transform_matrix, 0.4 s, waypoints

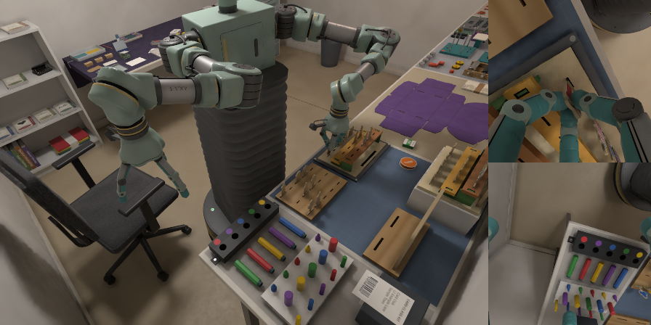R 429 -455 307, 0 0 -100, 0 100 0, 142, tips 0 -82 147, 71 41 147, -71 41 147. L 391 181 62, -5 -1 -100, -97 -22 5, 0, tips 0 10 146, 6 -4 145, -5 -4 145. Base. Camera 947 -486 781, -65 34 -68, 53 84 -9
right matrix: -1.000 0.000 -0.002 0.429 0.000 1.000 0.001 -0.455 0.002 0.001 -1.000 0.307; gripper: 0.142; thumb: 0.000 -0.082 0.147; index: 0.071 0.041 0.147; middle: -0.071 0.041 0.147
left matrix: 0.223 -0.973 -0.051 0.391 -0.975 -0.223 -0.009 0.181 -0.003 0.051 -0.999 0.062; gripper: 0.000; thumb: 0.000 0.010 0.146; index: 0.006 -0.004 0.145; middle: -0.005 -0.004 0.145
base: 0.000 0.000 0.000

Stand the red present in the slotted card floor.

right matrix: -1.000 0.000 -0.001 0.428 0.000 1.000 0.001 -0.455 0.001 0.001 -1.000 0.308
left matrix: 0.206 -0.977 -0.046 0.392 -0.978 -0.206 -0.019 0.181 0.009 0.049 -0.999 0.058; gripper: 0.002; thumb: 0.000 -0.004 0.139; index: -0.009 0.005 0.134; middle: 0.010 0.006 0.134
base: 0.000 -0.001 0.000
